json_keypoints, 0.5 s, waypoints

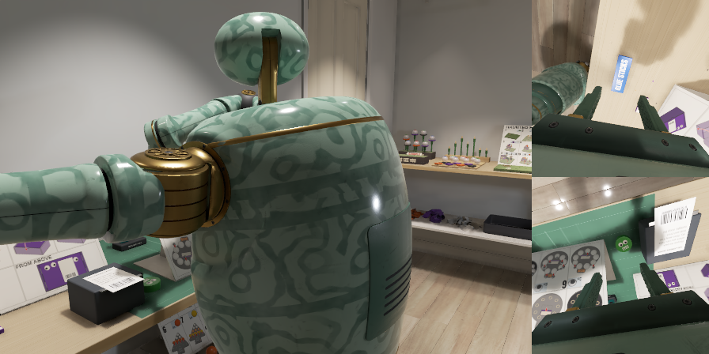R 443 -10 978, 25 -2 -97, 1 100 -1, 67. L 459 412 938, -1 -1 -100, 100 5 -1, 64. Base. Camera -326 586 1249, 59 -79 -18, -80 -59 -1
{"right": {"points": [413.1, -7.9, 1094.2, 442.0, -53.3, 978.5, 443.3, 33.7, 977.3]}, "left": {"points": [460.1, 412.6, 1058.2, 501.3, 413.9, 937.9, 417.4, 409.6, 938.5]}, "base": [0.0, 0.0, 0.000]}

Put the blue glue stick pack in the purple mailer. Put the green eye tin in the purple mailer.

{"right": {"points": [418.4, 0.3, 998.5, 447.8, -44.1, 882.5, 449.0, 42.9, 882.2]}, "left": {"points": [459.8, 411.8, 997.2, 501.9, 413.6, 877.3, 418.0, 409.4, 877.2]}, "base": [0.0, 0.1, 0.000]}
